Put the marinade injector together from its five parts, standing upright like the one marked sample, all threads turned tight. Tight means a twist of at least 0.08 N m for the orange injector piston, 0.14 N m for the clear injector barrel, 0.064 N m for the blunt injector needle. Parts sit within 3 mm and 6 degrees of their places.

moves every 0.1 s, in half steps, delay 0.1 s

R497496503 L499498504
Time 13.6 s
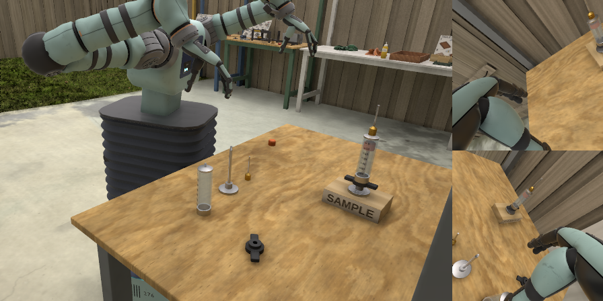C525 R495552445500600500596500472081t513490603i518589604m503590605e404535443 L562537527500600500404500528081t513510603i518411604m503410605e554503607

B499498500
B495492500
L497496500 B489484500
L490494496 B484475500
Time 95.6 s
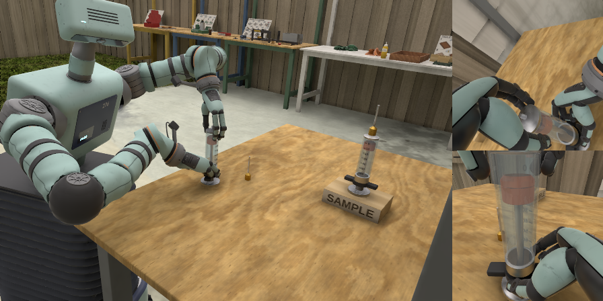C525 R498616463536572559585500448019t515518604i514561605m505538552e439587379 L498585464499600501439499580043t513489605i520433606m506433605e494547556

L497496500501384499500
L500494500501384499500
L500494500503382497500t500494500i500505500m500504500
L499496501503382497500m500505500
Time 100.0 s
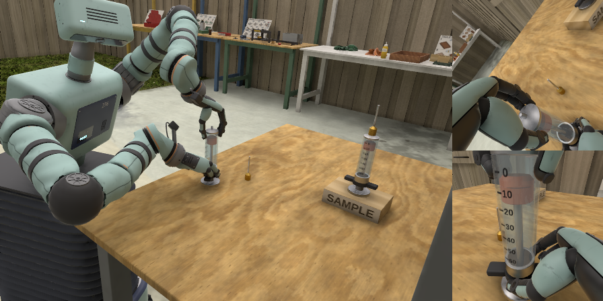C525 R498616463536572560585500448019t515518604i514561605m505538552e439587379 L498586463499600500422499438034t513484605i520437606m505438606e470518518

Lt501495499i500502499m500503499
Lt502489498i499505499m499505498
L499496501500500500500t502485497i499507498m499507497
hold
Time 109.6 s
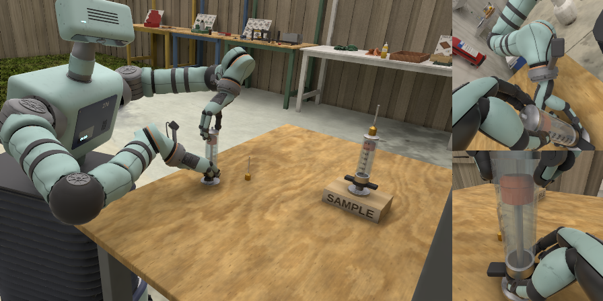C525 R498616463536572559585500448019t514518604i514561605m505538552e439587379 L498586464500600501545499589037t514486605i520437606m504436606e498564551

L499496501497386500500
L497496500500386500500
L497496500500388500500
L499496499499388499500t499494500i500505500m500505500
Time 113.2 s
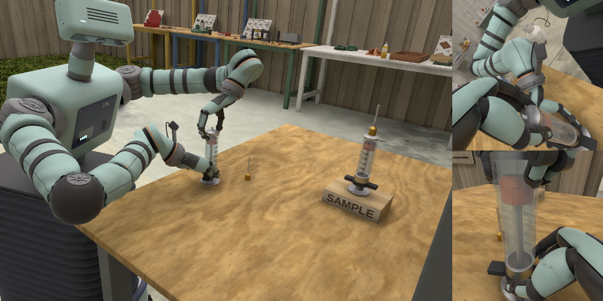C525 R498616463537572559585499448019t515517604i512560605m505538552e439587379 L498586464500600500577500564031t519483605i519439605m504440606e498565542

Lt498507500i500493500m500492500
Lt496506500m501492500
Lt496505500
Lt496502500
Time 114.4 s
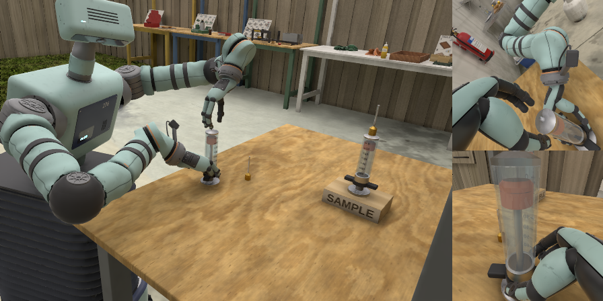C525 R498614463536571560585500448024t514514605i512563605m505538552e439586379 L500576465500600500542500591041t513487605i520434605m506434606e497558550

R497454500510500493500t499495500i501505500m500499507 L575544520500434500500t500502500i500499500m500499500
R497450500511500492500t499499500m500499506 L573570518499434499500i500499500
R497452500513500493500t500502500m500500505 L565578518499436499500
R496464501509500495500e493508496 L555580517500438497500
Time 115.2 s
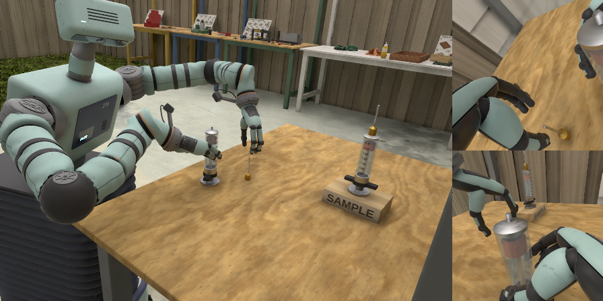C525 R497600463541562567585500448028t513511604i513566605m505537562e437585376 L525598471499600499454500589040t513487604i520434605m506434605e496562563

Rt500504500i500496500 L499504501
Rt499504500i500496500
Ri500496500
R499500501t499500500i500499500 L497498500
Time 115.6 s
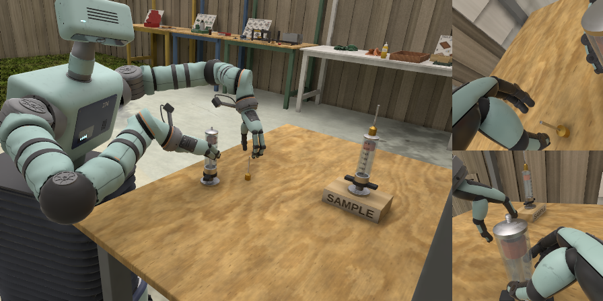C525 R497600463541562567585500448020t513516604i513562605m505537562e437585376 L526600471500600500449500586040t513487604i520434605m506434605e496562563

R497502500t501513498i502487497m500500499
Rt502525493i503476492m500500497
R499498501t503532489i504469488
Ri504470488m500500497
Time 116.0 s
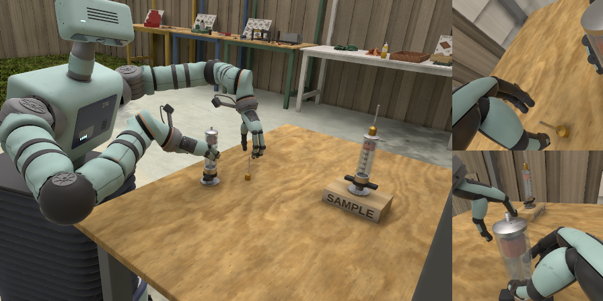C525 R497601463541562567585500448018t513518604i513560605m505537560e436586376 L526600471500600500450500586040t513487604i520434605m506434605e496562563

Rt503532488i505469487m500500497
hold
Rm500500497
hold
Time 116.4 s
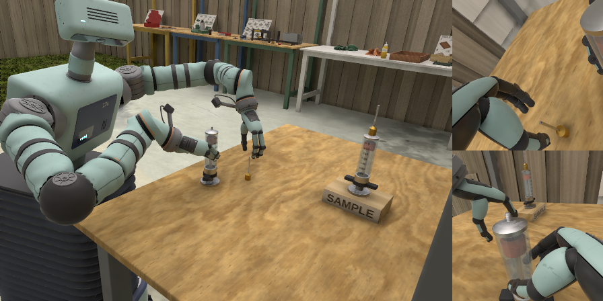C525 R497601463541562567585500448017t513518604i512559605m506537557e436585376 L526600471500600500450500586040t513487604i520434605m506434605e496562563

L497500500t500495500i500505500m500505500
Rm500500498 L497508500
L497524500i500505500m500505500
L499544501i500501500m500501500
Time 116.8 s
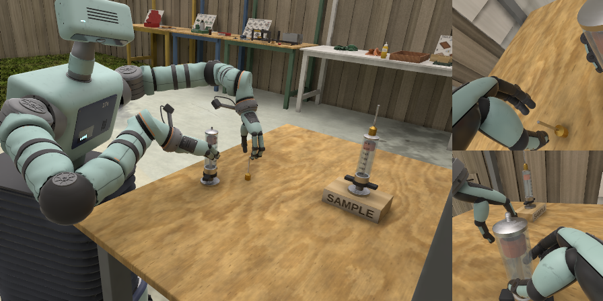C525 R497601463541562567585500448017t513518604i512559605m506537554e436585376 L526602471500600500450500586033t513483604i520439605m506438605e496563563

Rt503532487m500501498 L499556501t500492499i500504499m500504499
L499562501t499500500i500501500m500501500
L499554501t500493499i500505499m500504499
L497536500t500502501i500499501m500499501
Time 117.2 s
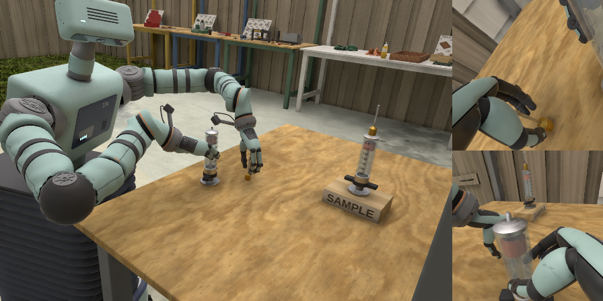C525 R497601463541562567585500448017t513519604i512559605m506538552e436585376 L526615471500600500450500586026t513479604i520441605m506441605e496570563

L497518500t500497500i500504500m500504500
L499506501t500498501m500504501e501500496
Lt500496500i500505500m500505500
Lt500496500i500505500m500505500
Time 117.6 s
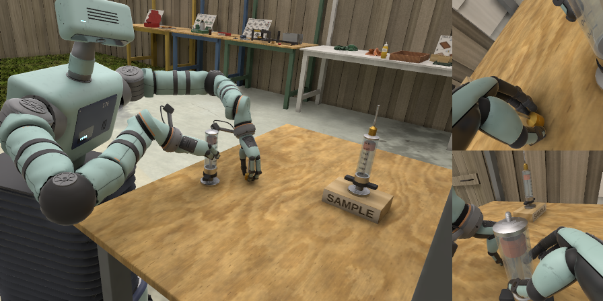C525 R497601463541562567585500448017t513519604i512559605m506538552e436586376 L526620471500600500450500586020t513477604i520445605m506445605e496572563

Lt500495500i500505500m500506500
L497498500i500505500m500505500
Lt500501500i500501500m500506500
Lt501493498i499503499m499503498
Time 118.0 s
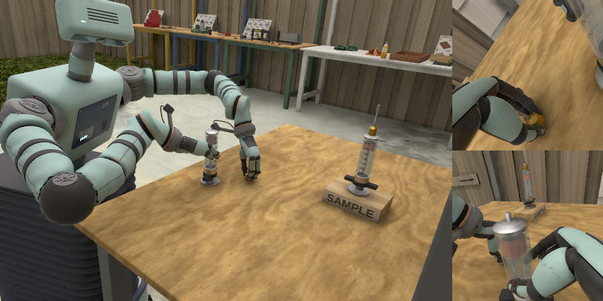C525 R497601463541562567585500448017t513519604i512559605m506538552e437586376 L526619471500600500450500586013t513474605i520449606m506450606e496572563

Lt502484494i499507497m499505496
Lm499504497
Lt501486495
Lt501487496i498508498m500506498
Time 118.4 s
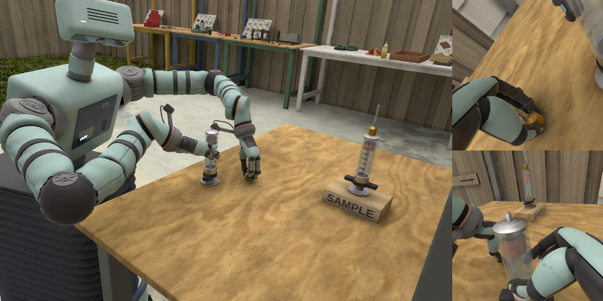C525 R497601463541562567585500448017t513519604i512559605m506538552e437586376 L526620471500600500450500586010t513472604i520449605m505451604e496572563

Li498509497
Lt501487496
L499494501t501486495
Rt502532487 L499480501
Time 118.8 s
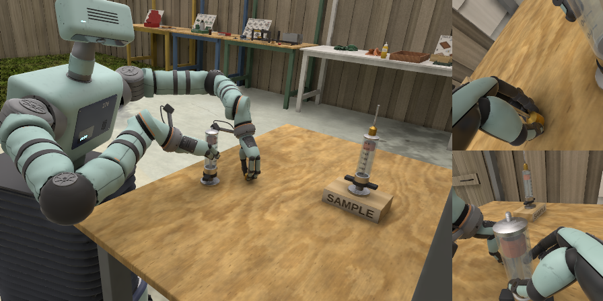C525 R497601463541562567585500448017t513519604i512559605m506538552e437586376 L526620471500600500450500586010t513473604i520449605m505451605e496572563

L496464501500496500500
L486444511500476500500
L475426524500454500500
L467420532500440500500t502485495i498509497m500507497
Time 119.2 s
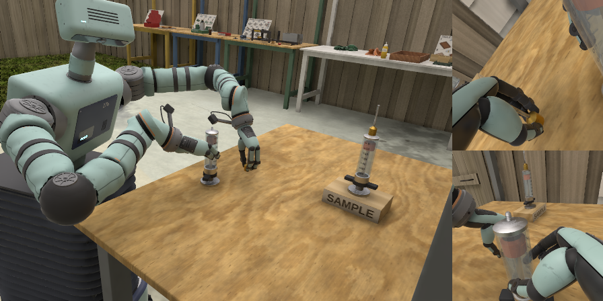C525 R497601463541562567585500448017t513519604i512559605m506538552e437586376 L524611473500600500439500579010t513472604i520449605m505451605e496567564

L461420535500434500500t502483494i498510496
L457420533501430501500t502481493i498511496m499508496
L453418529501430501500m499508496
L452416519503430500500
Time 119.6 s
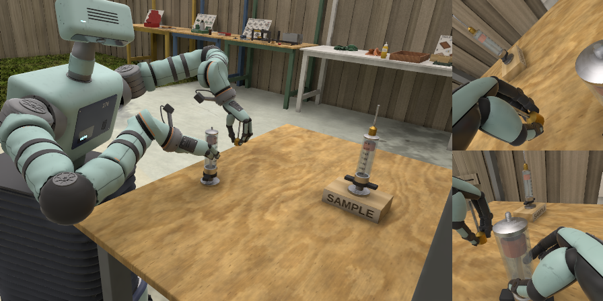C525 R497601463541562567585500448017t513519604i512559605m506538552e437586376 L515594480500600499408500540009t512472604i520450605m505451605e493551565

L452414508503430500500
L452416491501430501500
L454420472501430501500
L457432450503430500500
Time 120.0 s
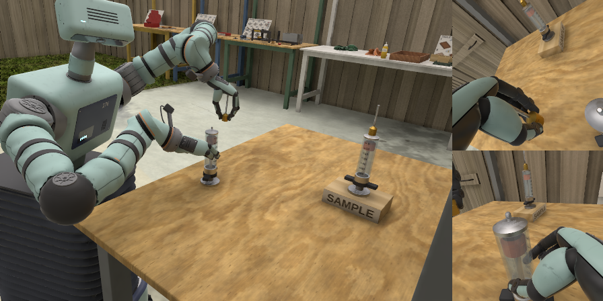C525 R497601463541562567585500448017t513519604i512559605m506538552e437586376 L507578481500600499400500495009t512472604i520450605m505451605e485529555

L462452434503432500500
L470490434501434499500
L481526446500440500500
L491536470500456500500
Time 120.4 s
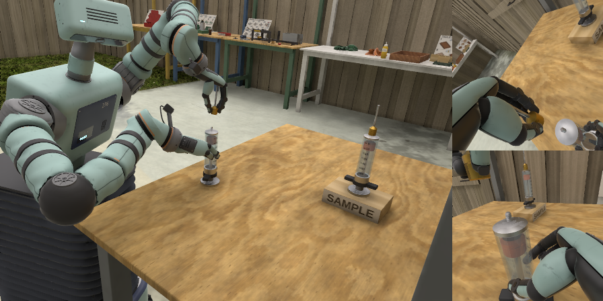C525 R497601463541561567585500448017t513519604i512559605m506538552e437586376 L498570466500600500420500440009t512472604i520450605m505451605e470514529

L496528490499474499500e485508456
L497514500499488499500
hold
hold
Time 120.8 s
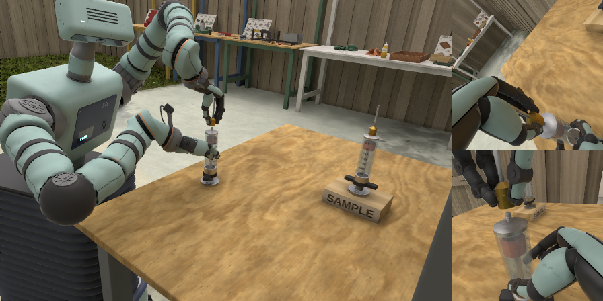C525 R497601463541562567585500448018t513519604i512559605m506538552e437586376 L498576463500600500432500427009t512472604i520450605m505451605e465514517

Rt501532487
hold
L499498504500500497500
L497502506
L496504504500500494500e494498494
L497506503500500494500e492498491
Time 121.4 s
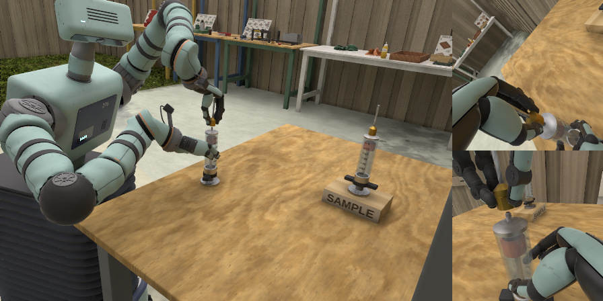C525 R497601463541561567585500448017t513519604i512559605m506538552e437586376 L498576464501600500432501427009t512472604i520450605m505451605e465514517

L497506503e496502493
L500508503
L499504501
L499502501
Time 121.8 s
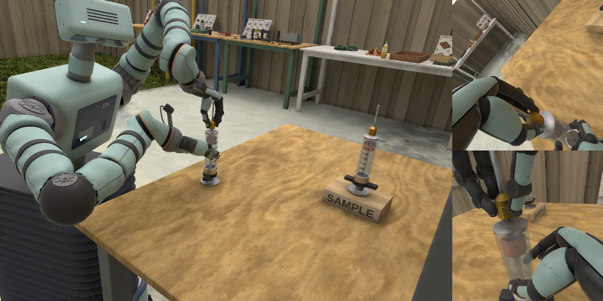C525 R497601463541561567585500448018t513519604i512559605m506538552e437586376 L498579464504600500432503427009t512472604i520450605m505451605e463514516

L497500503
hold
hold
hold
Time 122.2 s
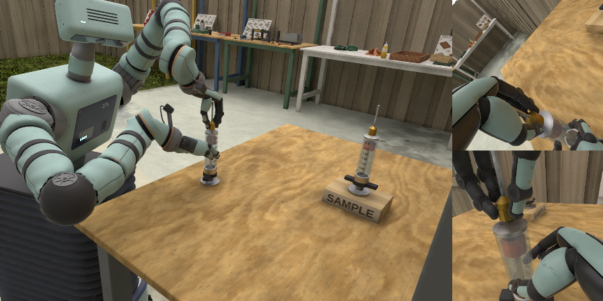C525 R497601463541561567585500448018t513519604i512559605m506538552e437586376 L498579464504600500432503427009t512472604i520450605m505451605e463514516

L499500501500518500500t503483494m500506498
L500500503500542500500t503484495i498510496
L501500504500572500500t502485495m500505498
L500500503499598501500t502486495
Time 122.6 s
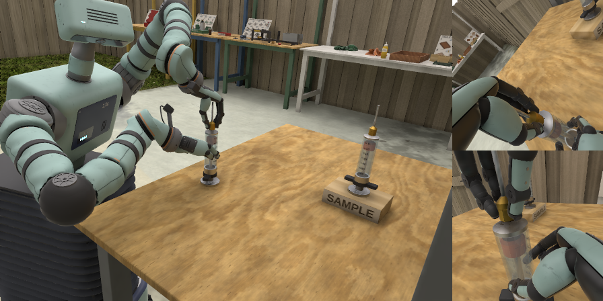C525 R497601463541561567585500448017t513519604i512559605m506538552e437586376 L498579464504600500417503444009t513472604i520450605m505451605e466514520

L500500503499612501500i498509497m500504498
L500500503500614500500t501486496e587578611
L501500501500614500500t501487496
L501500501499614501500
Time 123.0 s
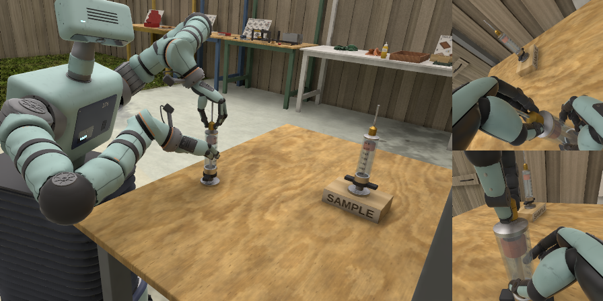C525 R497601463541562567585500448017t512519604i512559605m506538552e436586376 L498579464502600498403502523010t513472604i520449605m505451605e481523542

L501500501499616501500
L501500501497614500500i499509497
L500500500497614500500m500504499
L500500500499614501500
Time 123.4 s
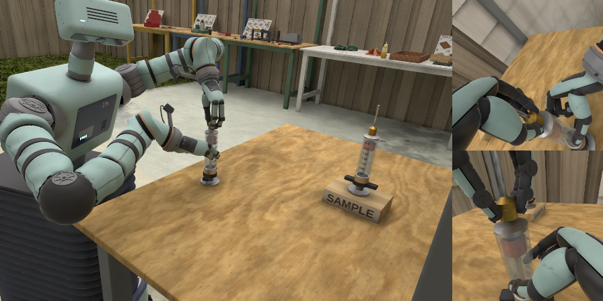C525 R497601463541562567585500448018t512519604i512559605m506538552e436585376 L498579464499600497455502589010t513473604i520450605m505451605e492543558

L501500499499614501500
L500500497499614501500
L499500499499614501500
L497500500499610501500t501490497i498507498m500503499
